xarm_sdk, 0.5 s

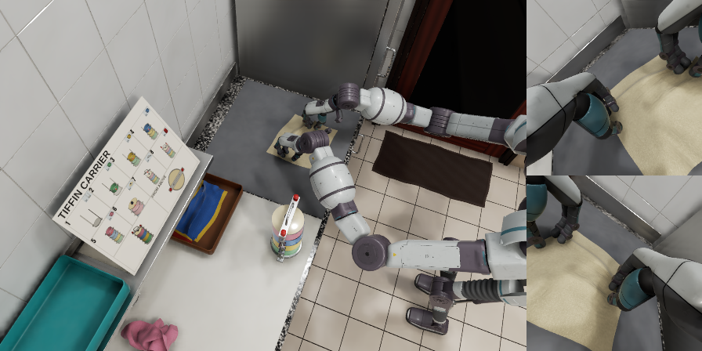R 875 -238 23, 0 0 -100, 100 1 0, 8, tips 21 45 153, 30 73 155, 6 73 155. L 911 -50 24, 0 0 -100, -97 26 0, 24, tips 21 -36 153, 30 -80 154, 6 -80 154. Base. Camera 616 904 1519, 21 -47 -86, -91 -40 0
right.set_servo_cartesian([875.1, -238.2, 23.3, -180.0, -0.1, 90.3])
right.set_gripper_position(56)
right.move_thumb(21.5, 44.5, 153.1)
right.move_index(29.6, 72.8, 154.6)
right.move_middle(6.0, 72.7, 154.8)
left.set_servo_cartesian([911.0, -50.2, 24.4, 179.9, -0.1, -104.9])
left.set_gripper_position(169)
left.move_thumb(21.4, -36.2, 153.3)
left.move_index(29.9, -80.1, 154.0)
left.move_middle(5.8, -80.5, 154.3)
base.move(0.0, 0.0, 0.0)

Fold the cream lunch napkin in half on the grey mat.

right.set_servo_cartesian([878.1, -240.9, 31.3, -179.5, -0.6, 89.8])
right.set_gripper_position(168)
right.move_thumb(21.5, 36.6, 153.2)
right.move_index(29.6, 79.4, 154.5)
right.move_middle(6.0, 79.4, 154.8)
left.set_servo_cartesian([905.5, -56.1, 30.2, 180.2, -0.3, -105.8])
left.set_gripper_position(175)
left.move_thumb(21.4, -35.2, 153.3)
left.move_index(30.0, -79.7, 154.8)
left.move_middle(5.8, -80.4, 154.3)
base.move(0.0, 0.1, 0.0)
